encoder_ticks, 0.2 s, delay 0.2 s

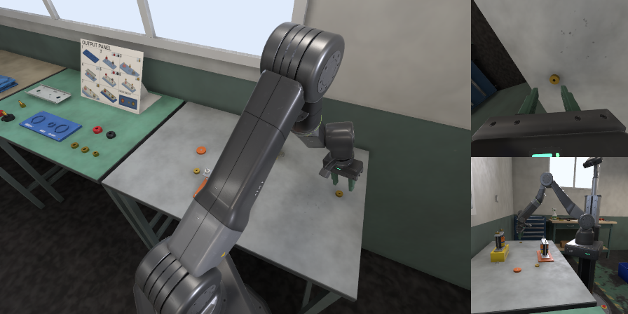R joints 69 53 84 -30 37 26, 154 -590 863, -22 -26 -94, 91 28 -29, 45. Torso joints 466. Base. Head -27 47. Camera -98 -39 1508, 61 -31 -73, -45 -89 0
2832,2646,3006,1705,2469,2341,45,466,0,0,2048,1742,2579

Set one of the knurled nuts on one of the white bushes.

2838,2651,2988,1751,2481,2296,45,466,0,0,2048,1744,2579
